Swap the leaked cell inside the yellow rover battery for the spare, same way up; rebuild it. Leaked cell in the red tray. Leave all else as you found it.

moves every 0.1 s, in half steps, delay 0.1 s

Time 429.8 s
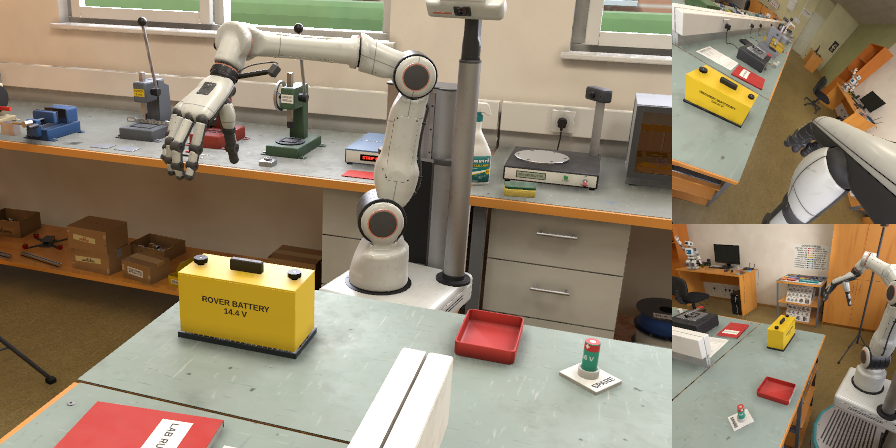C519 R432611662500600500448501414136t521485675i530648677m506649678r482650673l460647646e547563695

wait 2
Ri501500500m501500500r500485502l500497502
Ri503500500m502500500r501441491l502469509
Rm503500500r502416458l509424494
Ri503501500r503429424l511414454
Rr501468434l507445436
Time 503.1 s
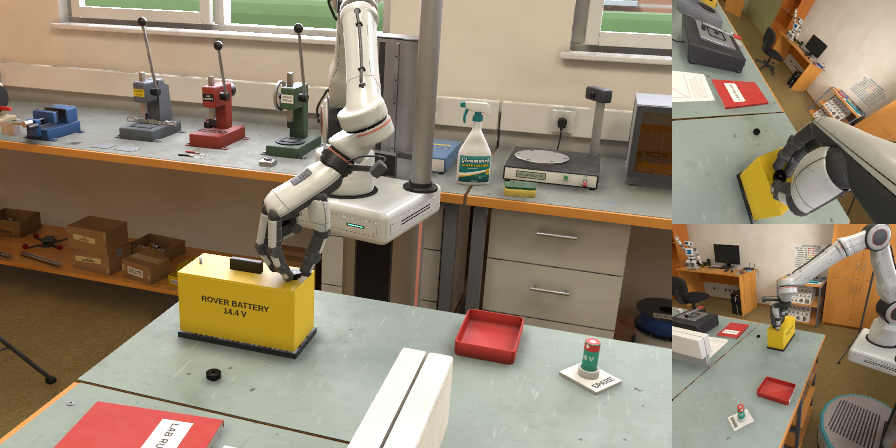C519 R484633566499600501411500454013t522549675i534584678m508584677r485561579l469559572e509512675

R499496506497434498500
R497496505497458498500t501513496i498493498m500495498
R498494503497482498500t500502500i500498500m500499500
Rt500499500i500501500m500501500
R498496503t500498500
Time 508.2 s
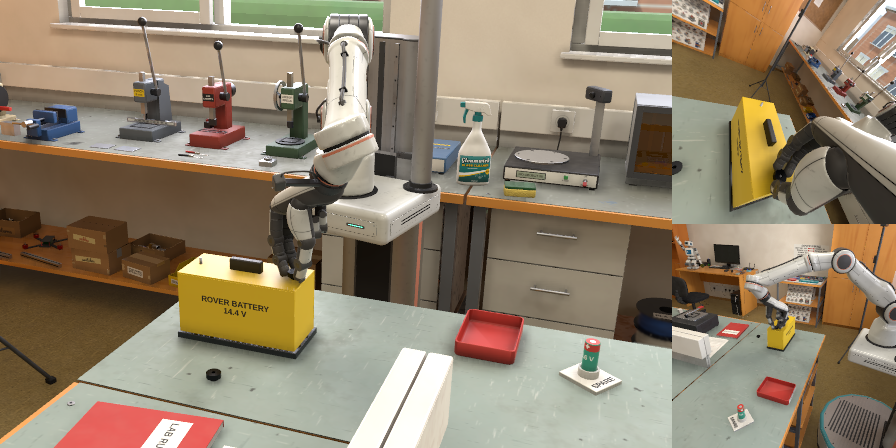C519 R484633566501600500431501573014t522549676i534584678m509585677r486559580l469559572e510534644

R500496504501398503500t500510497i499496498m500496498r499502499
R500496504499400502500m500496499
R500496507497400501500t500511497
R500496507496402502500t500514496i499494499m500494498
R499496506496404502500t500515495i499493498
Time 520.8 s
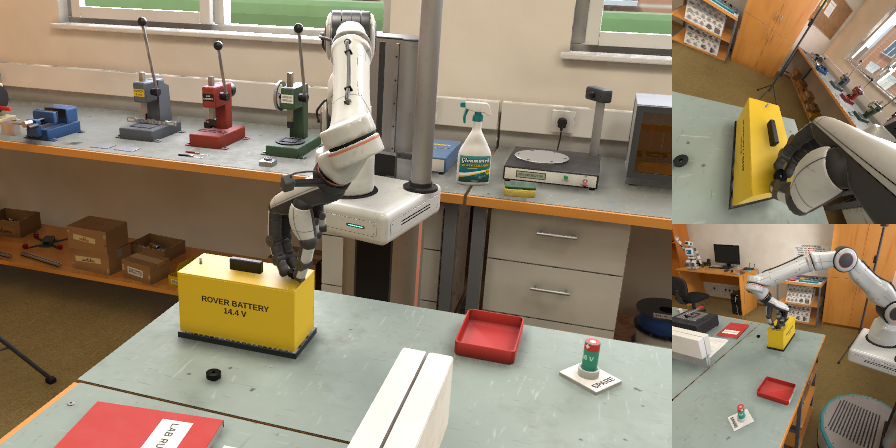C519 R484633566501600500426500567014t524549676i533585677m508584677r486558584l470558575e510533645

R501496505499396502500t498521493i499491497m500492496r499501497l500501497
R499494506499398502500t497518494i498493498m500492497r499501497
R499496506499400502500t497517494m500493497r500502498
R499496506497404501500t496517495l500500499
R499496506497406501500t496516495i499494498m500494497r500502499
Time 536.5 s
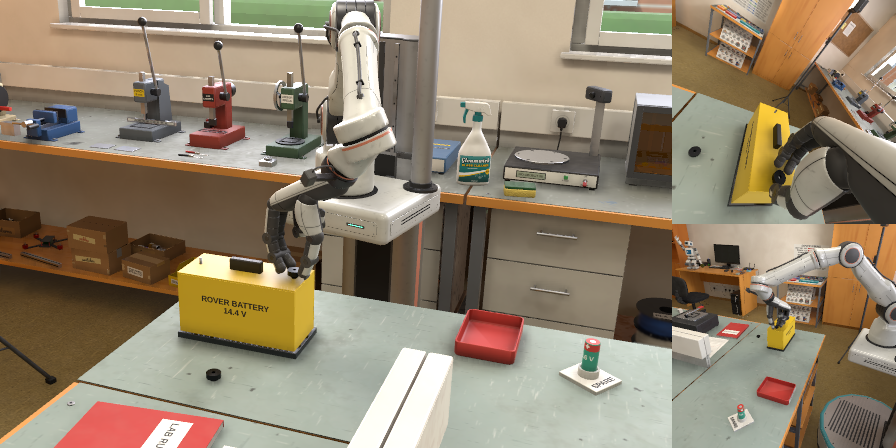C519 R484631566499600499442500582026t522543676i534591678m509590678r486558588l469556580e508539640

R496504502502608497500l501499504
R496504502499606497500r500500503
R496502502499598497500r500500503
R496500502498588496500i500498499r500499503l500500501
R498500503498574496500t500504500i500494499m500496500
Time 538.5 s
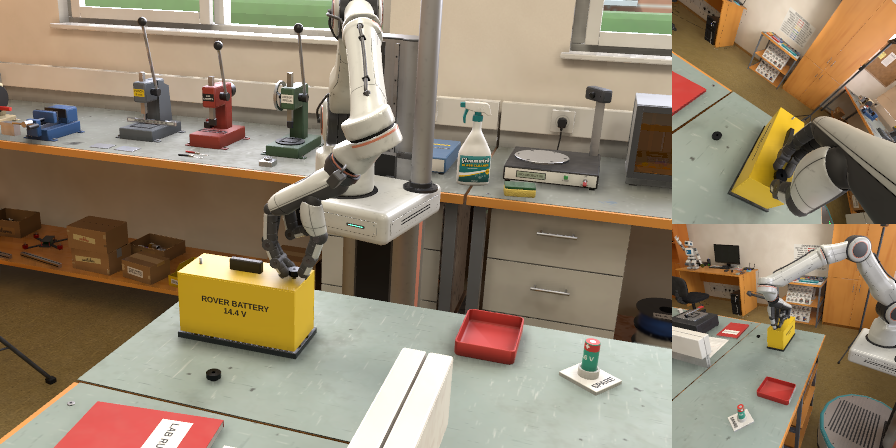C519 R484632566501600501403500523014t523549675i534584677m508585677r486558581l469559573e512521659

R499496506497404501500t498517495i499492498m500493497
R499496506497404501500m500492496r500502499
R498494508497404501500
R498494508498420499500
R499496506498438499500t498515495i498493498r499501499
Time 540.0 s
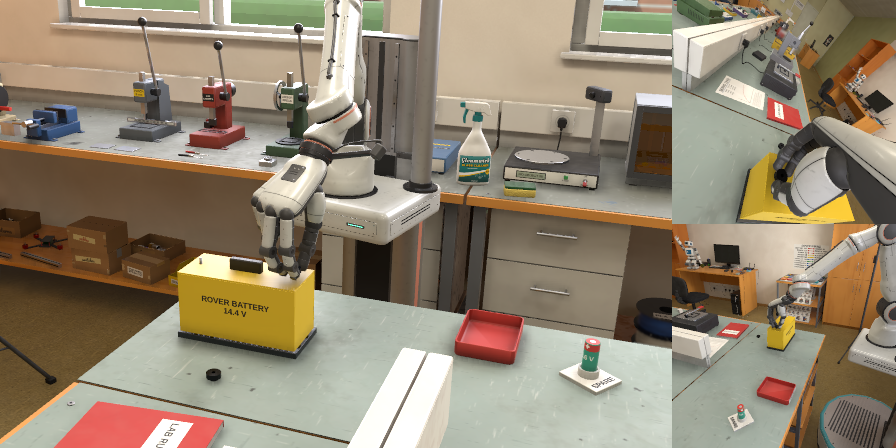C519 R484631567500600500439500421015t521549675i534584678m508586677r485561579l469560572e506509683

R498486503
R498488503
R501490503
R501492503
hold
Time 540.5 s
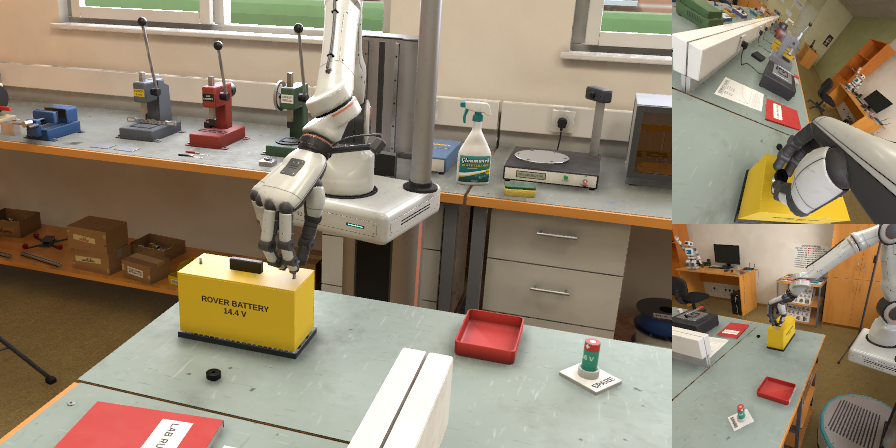C519 R484628567500600500439500421015t520549675i534584678m508586678r485561579l469560572e507509684

R499498502
hold
R499494502
R498482499
R499472490500502500500
R499474467501508498500
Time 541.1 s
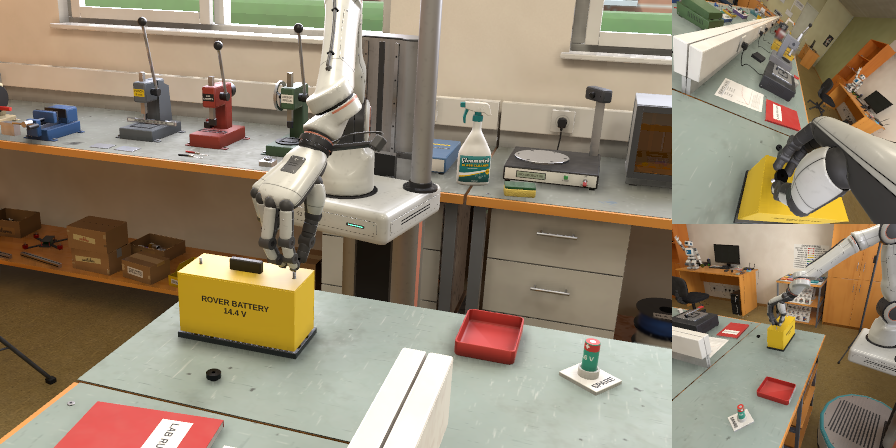C519 R484626566500600500439500421015t520549675i534584678m508586678r485561579l469560572e507509685

R497484442501514498500
R495494418500520500500
R496502405500524500500
R498528410500522500500
R497554426499518502500
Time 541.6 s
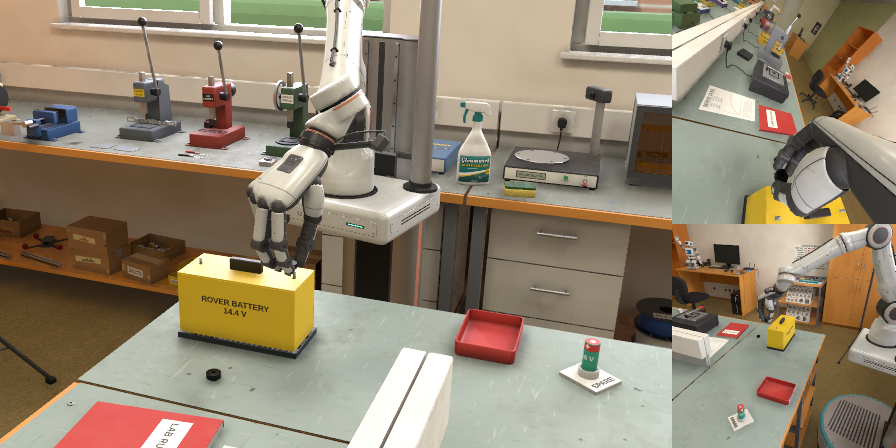C519 R483624546501600501426501432015t520549675i534584678m508586678r485561579l469560572e507518664

R497578442498514503500
R498588452496512502500
R498590460497510501500
R498582464496508500500
R498572468496508500500
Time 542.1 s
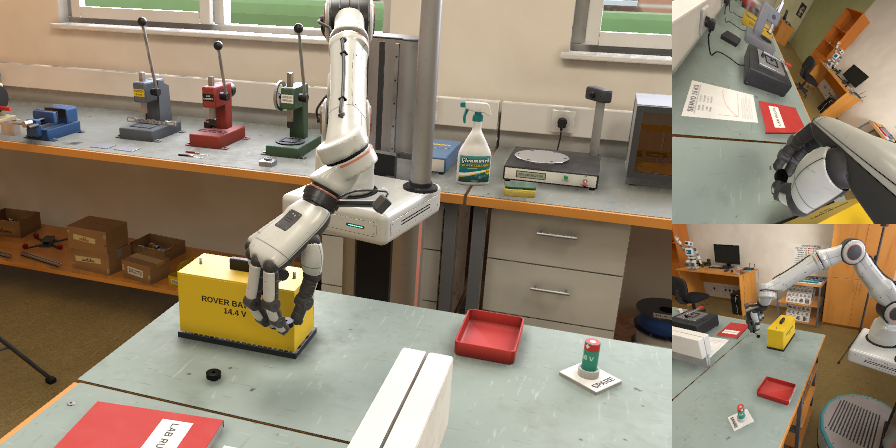C519 R482647531501600502418502442015t520549675i534584678m508586678r485561579l469560572e508534644

R497562473497506501500
R499550478497504501500
R499542483497504501500
R499528490497504501500t500512496
R499520497
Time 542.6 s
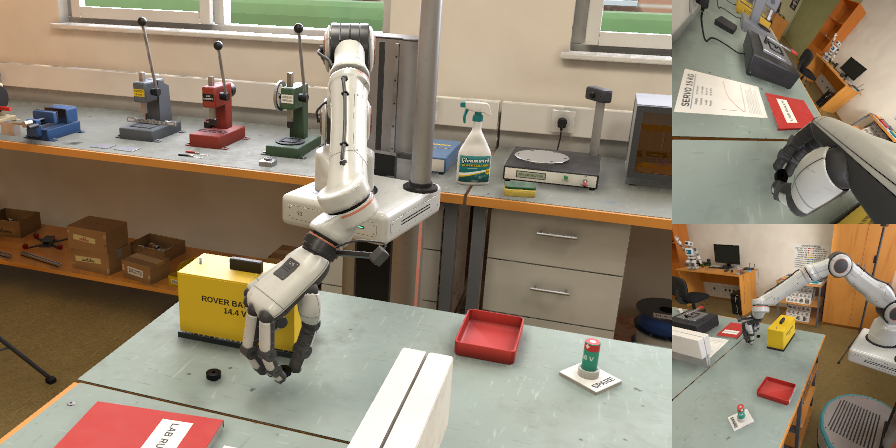C519 R482662524501600501415501447015t520549675i534584678m508586678r485561579l469560572e508545635

R499512502
R499506502
R499502502
hold
hold
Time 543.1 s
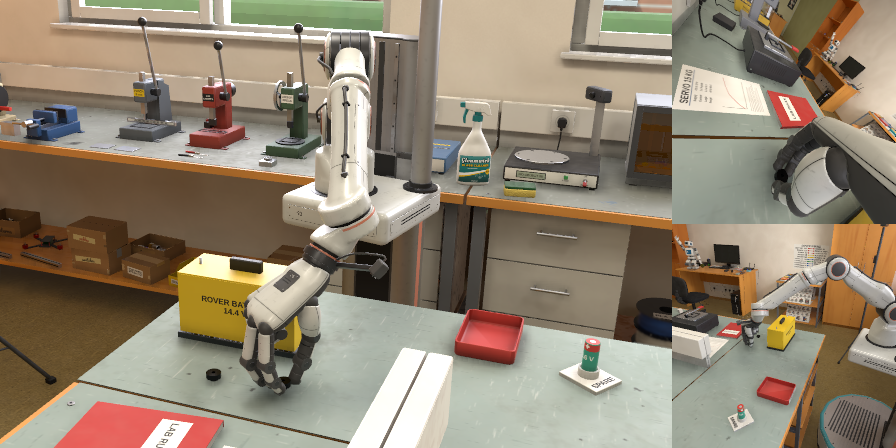C519 R482665524500600500415501447015t521549675i534584678m508586677r485561579l469560572e508546635

hold
R501500503
R501502503
R499506502
R499506502
R498504503
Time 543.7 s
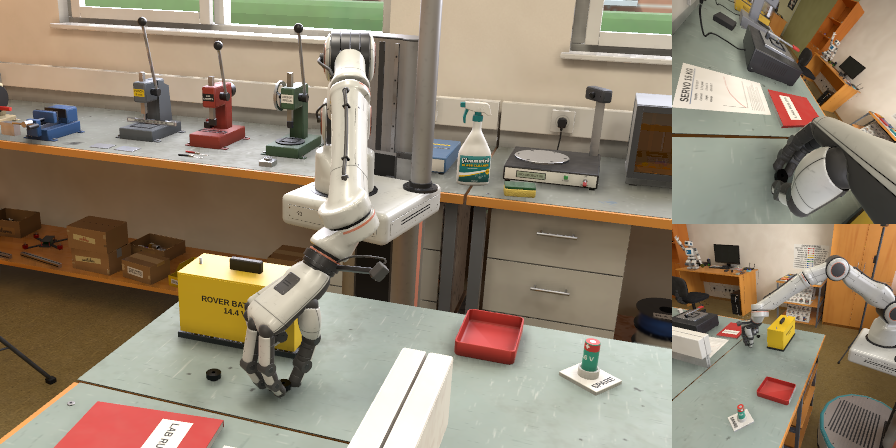C519 R482666524500600501415501447015t521549675i534584678m508586677r485561579l469560572e508547634

R501504503
R499504502
R499498502
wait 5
R501498503t501510497i499495498m501495498
Rt500504499i500498499m500498499
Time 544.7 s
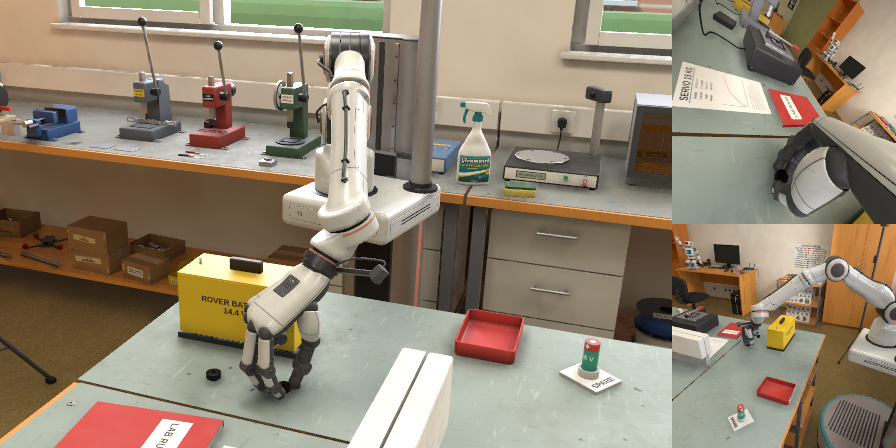C519 R482667524500600500415500447015t520548675i533584677m508586677r485561579l469560572e508547634

Rt500499500i500501500m500501500
Ri500501500
Rt500498500i500502500m500502500
Rt500498500i500503500m500502500
Rt500495500i500507500m500506500r500499501l500499501
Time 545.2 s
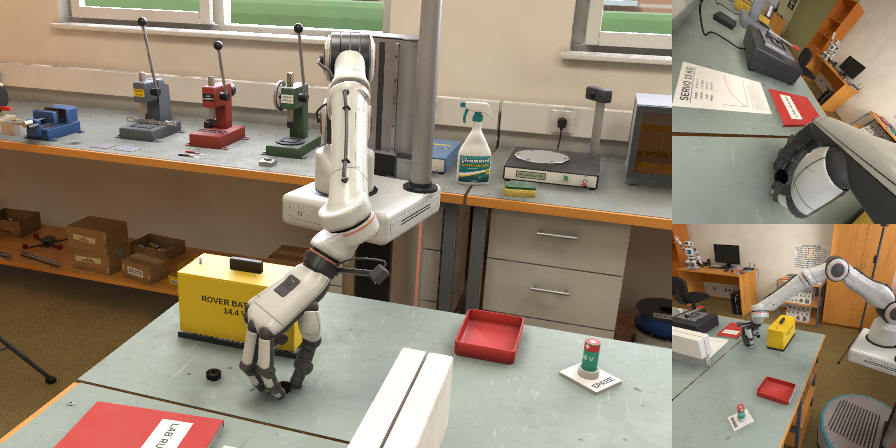C519 R482667524500600500415501447020t521546676i534586677m508588677r485561579l469560572e508547634

Rt500493500i500508500m500506500r500498506l501498505
Rt501492501i500506501r500498505l500498504
Rt501496501m501502501r500498509l501498508
Rt501500501r500498510l501498509
R498494503t500505500i499500500m500499500r500499508l501499507
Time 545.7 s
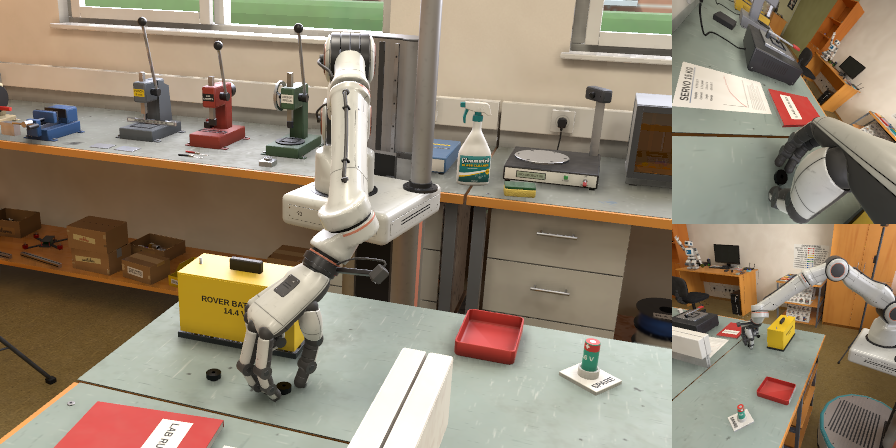C519 R482667524500600500415500447034t521538676i534593678m509594678r486558588l469556579e508547634

R498490503t501510498i499497499m500496499r500501500l501500500
R499484502t499500500i501500500m500499500r500500501l501500501
R501480503t500497500i501501500m500501500
R501474503
R501470503
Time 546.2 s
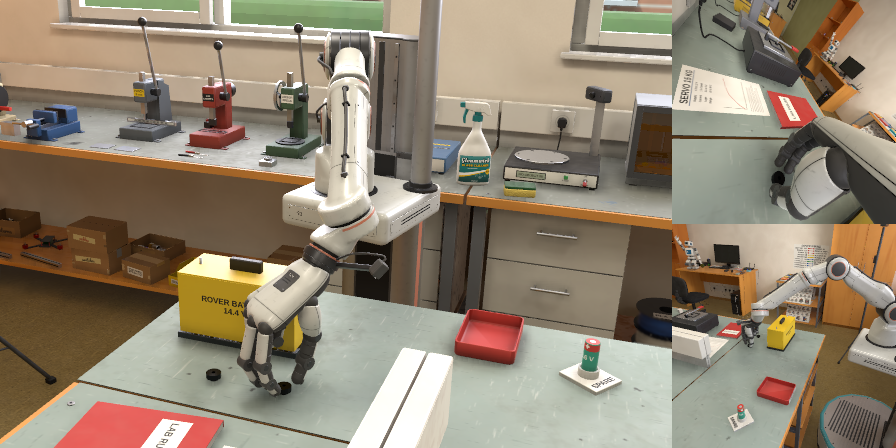C519 R482664524500600500415500447031t521541676i534593678m509593678r486557594l470556584e508545635

R499478502
hold
hold
hold
R497480510500498500500t500501500i500499500m500498500
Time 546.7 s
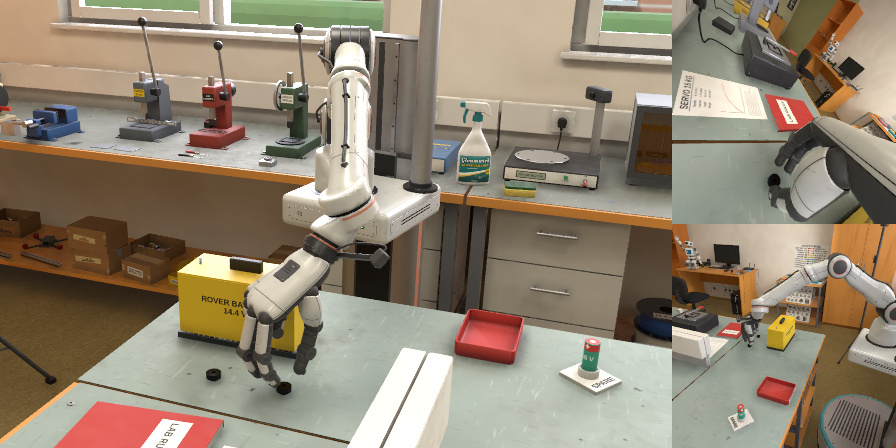C519 R482660524500600500415501447032t521540676i534593678m509594678r486557594l470556585e508544636

R494460518500494500500t500500501i500501500m500499500
R489440526499490502500t500506499i499498500m500497499r500500498l500500498
R487428534500488500500t500503500i500496500m500497500r501500500l501500500
R483412541500484500500t500505499i500498500m500498500r500500499l500500499
R480402546500482500500t500499501m500500501r500500501l500500501
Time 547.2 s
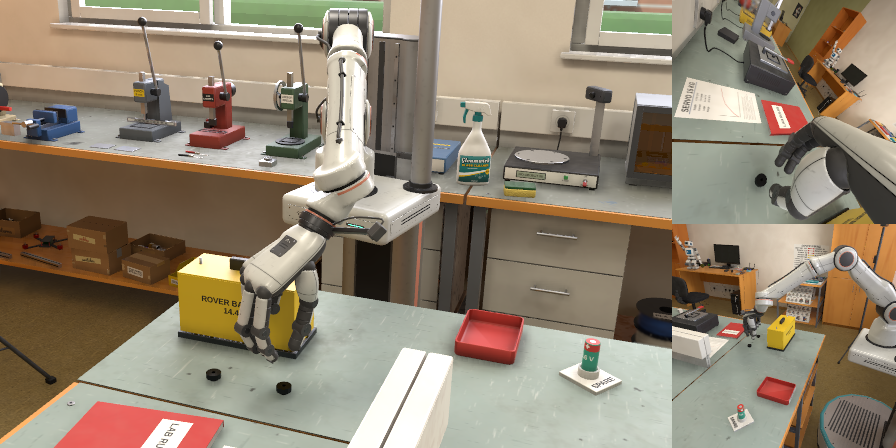C519 R480647530500600500420500440026t522544676i534591678m509590677r486557593l470555584e506531647

R478398552500480500500t500501500i500499500m500499500
R477404558501478498500t501507498i499495499m500496498r500501497l500500498
R468428574501472498500t500501500i500501500m500499500r500500501l501500500
R460454588501466498500t500498501i500500501m500501501r500500501
R459474592503466499500
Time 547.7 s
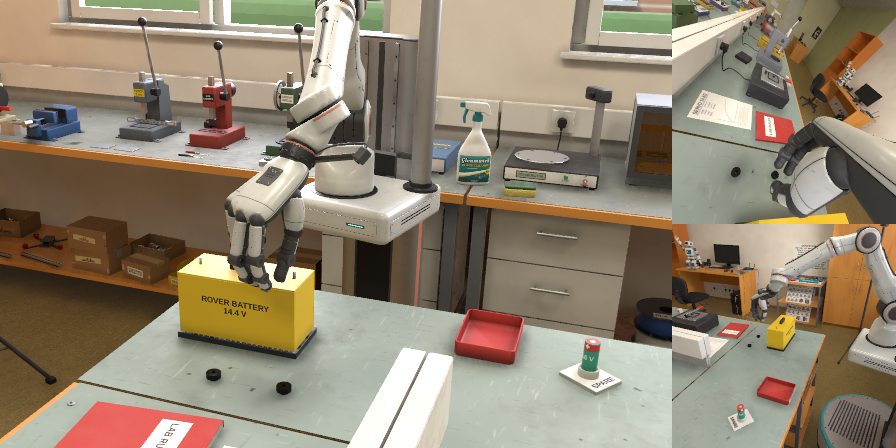C519 R473624546499600499436499423021t522547676i533589677m509588677r486557593l470555583e503514671

R461482589502466501500l500500501
R465486579500470500500
R469488568501474498500
R474492556501478498500
R479496548501482498500
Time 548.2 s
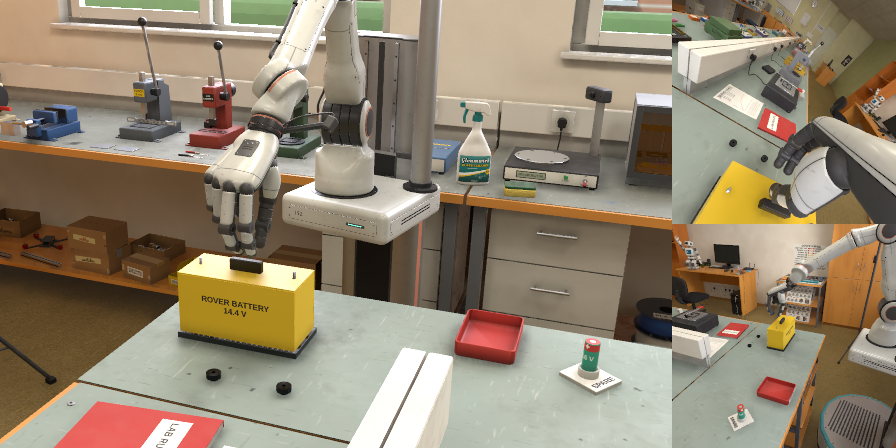C519 R464620567499600499461499408024t522544677i534589678m509590678r486557594l470555585e501508689

R483500536503488499500
R489506522503494499500
R497508510
R500508504
R499504502
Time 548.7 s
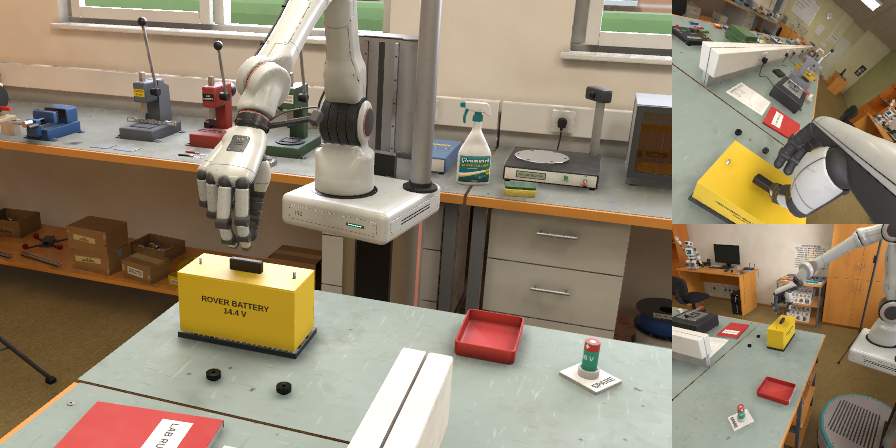C519 R461621574500600500468500405024t522544677i534589678m509590678r486557594l470555585e501507691

R499502502
hold
hold
hold
R501514505500498500500
R501532505
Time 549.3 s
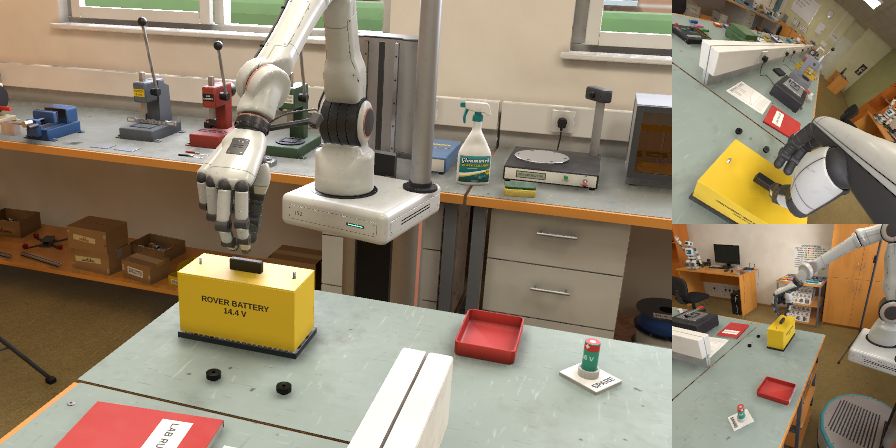C519 R461622574500600500468500405024t522544677i534589678m509590678r486557594l470555585e501507691

R502540504
R501534503
R501526503
R499516502
R501510503
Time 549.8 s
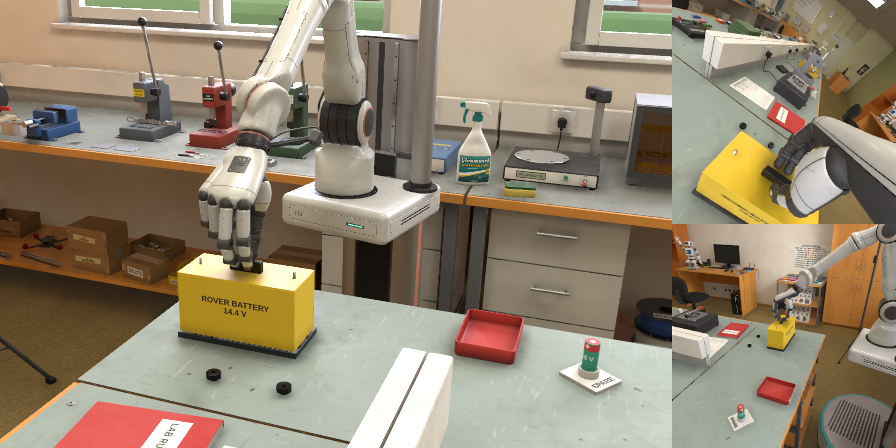C519 R461631574500600500469500405024t522544677i534589678m509590678r486557594l470555585e499509686

R501506503
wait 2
R499498502
hold
Rt500503500i500496500m500497500
Rt500505500i500494500m500495500
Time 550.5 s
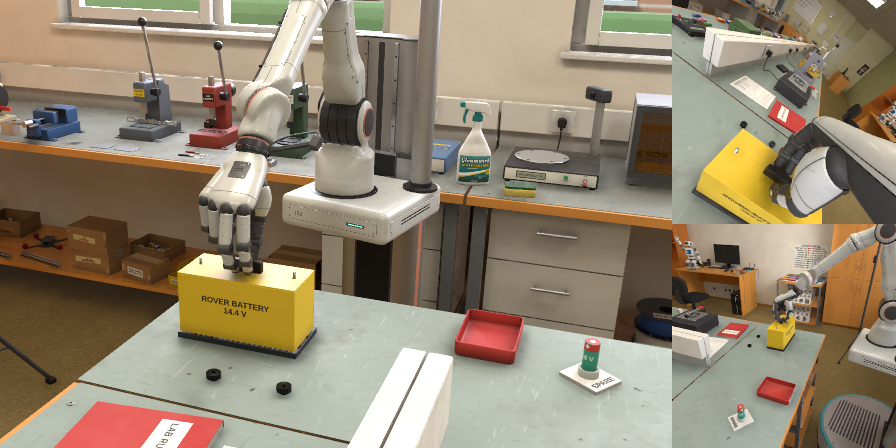C519 R461632574500600500469500405023t522544677i534589679m509589678r486557594l470555585e499509686

Rt500505500i500493500m500494500
Rt499505500i500493500m500494500
Rt499505500i500498500m500494500
Rt500502500i500499499m500494500
Rt500504498i499495498m500498498
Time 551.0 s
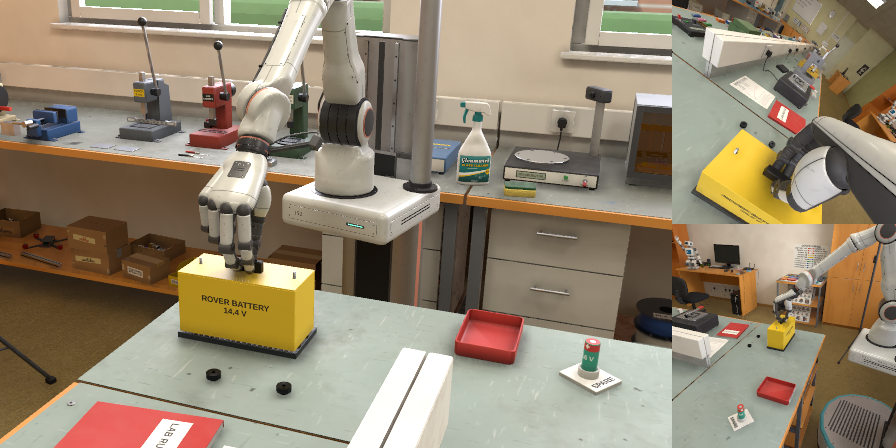C519 R461632574500600500469500405011t521550677i534582679m509582679r486557594l470555585e499509686

Rt501512496i499491497m500495496r500500497l500501497
Rt502519493i498488496m499492495r500500496l501500496
Rt502520493i498488496m499491496r500500496l501501496
Rr500500496l501501496
Rr500500496
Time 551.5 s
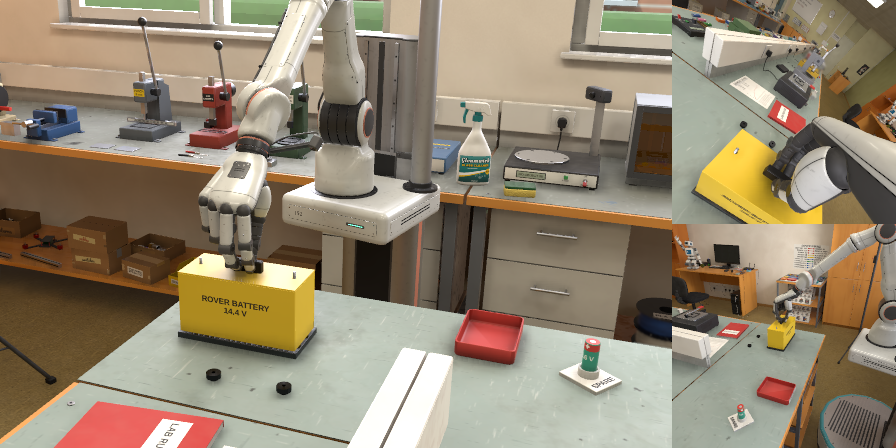C519 R461633574500600500469500405009t522551676i534581678m508581678r486557589l470557580e499509686

Rr500501496l501501497
R501494503r500501496l500501497
R501490503
R501484503r499501496l500501497
R500478504
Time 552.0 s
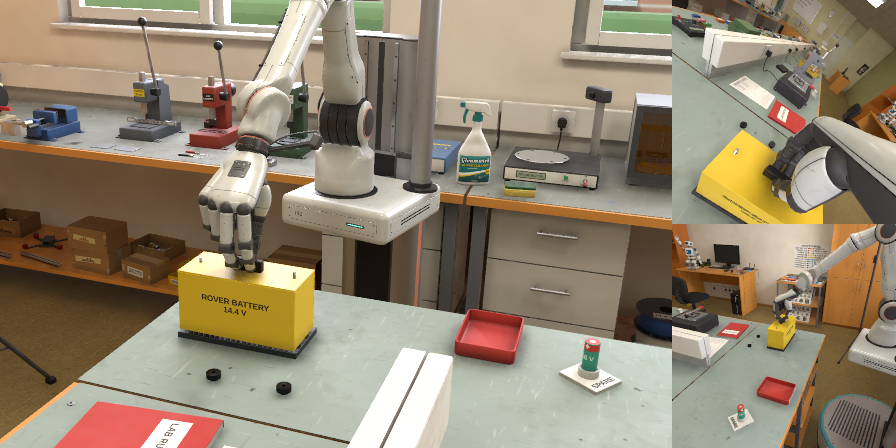C519 R461631574500600500469500405009t522551676i534581678m508581678r486558584l470558575e499509687

R500472504r500501497l500501497
R501470503r500502498
R499478502
hold
R501496503r499502499
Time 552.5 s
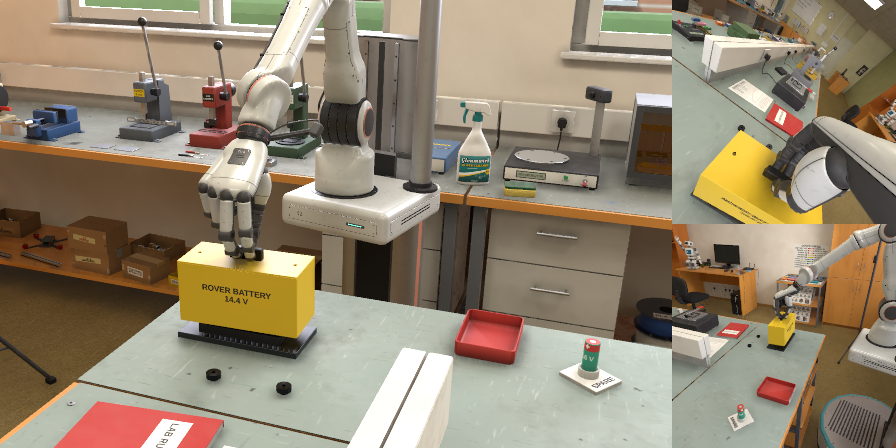C519 R461626574500600500469500405008t521551676i534580678m508581678r486560580l469559573e500508689

R501496503
R501494503
R499484502
R499468502
R499448502
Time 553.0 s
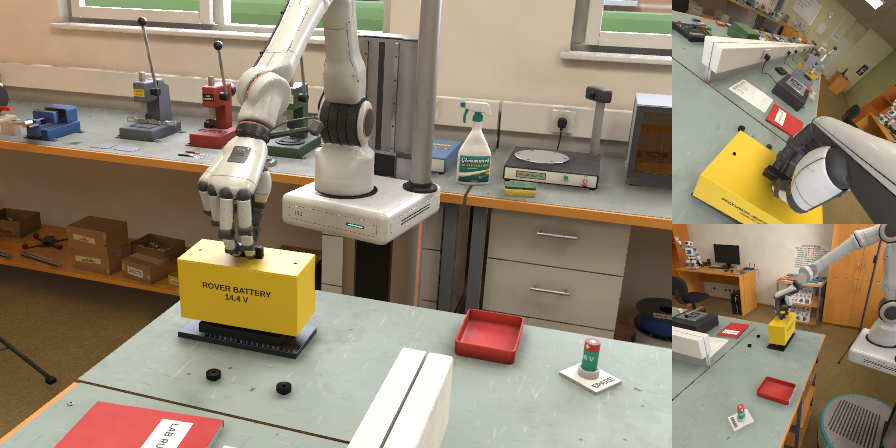C519 R461624574500600500469500405008t521551676i534580678m508581678r485561580l469559572e501507690

R501428503
R501408503
R502396501
R509394496500498500500
R524410487501498498500
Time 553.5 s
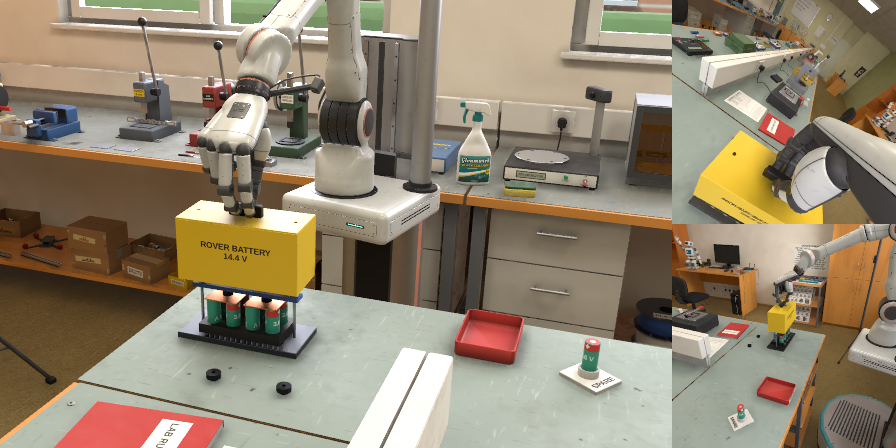C519 R462600574500600499469499405008t521551676i534580678m508581678r485561580l469559572e504506699

R555444465
R584482445
R598500437
R601500436
R600498438
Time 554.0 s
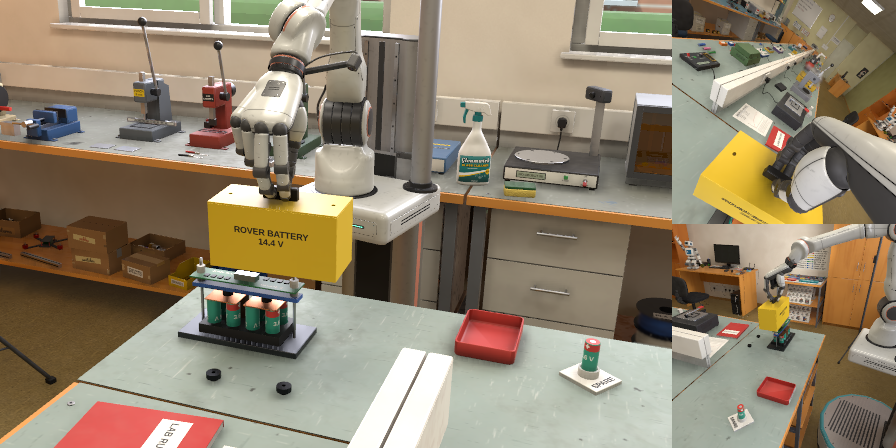C519 R483594559500600501469500405008t521551676i534580678m508581678r485561580l469559572e505507692

R600500438
R597500439
R600500438
R597500439
R592506443
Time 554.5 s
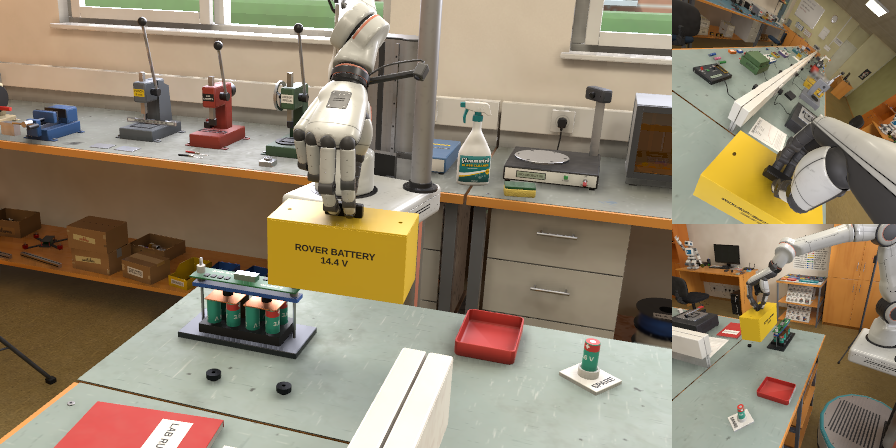C519 R510595541500600501469501405008t521551676i534580678m508581678r485561580l469559572e510512676

R574538453
R554574467495500497500
R542594476
R537594480494498499500
R532584482494498499500
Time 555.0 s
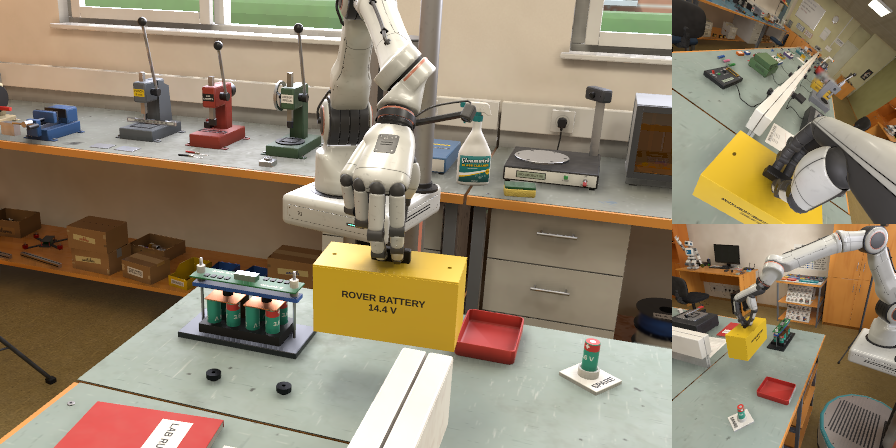C519 R526614531500600499469499405008t521551676i534580678m508581678r485561580l469559572e516519663

R527576486494500499500
R523562488
R520550491
R510534494
R503524499
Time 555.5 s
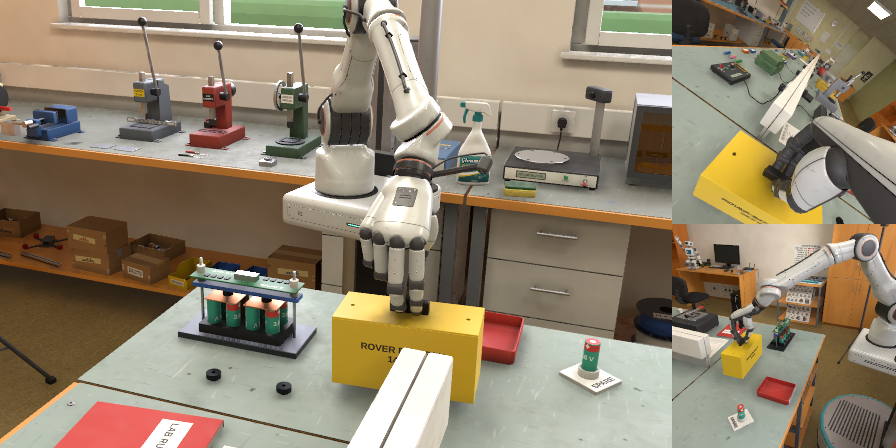C519 R532631526500600497469497405008t521551676i534580678m508581678r485561580l469559572e519525655

R501514503
R500508504498500499500
hold
R499496502
hold
